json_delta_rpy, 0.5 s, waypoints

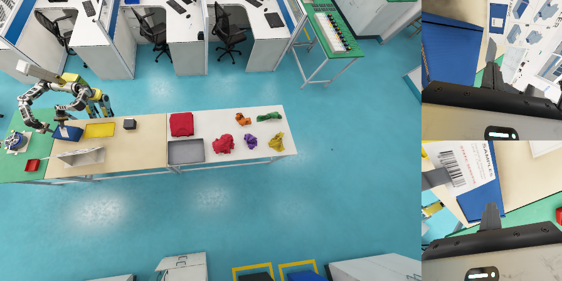R 550 -7 195, 0 0 -100, 100 0 0, 0. L 486 67 191, 82 2 -58, 58 2 82, 0. Base. Camera 942 1683 1682, -34 -1 -94, -13 99 4

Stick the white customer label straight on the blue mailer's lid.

{"right": {"position": {"x": 0.0, "y": 0.1, "z": 0.5}}, "left": {"position": {"x": -9.4, "y": -65.0, "z": -18.3}, "rotation": {"roll": 0.3, "pitch": -3.0, "yaw": -1.7}}, "base": {"forward": 0.1, "left": 0.0, "turn_left": 0.0}}
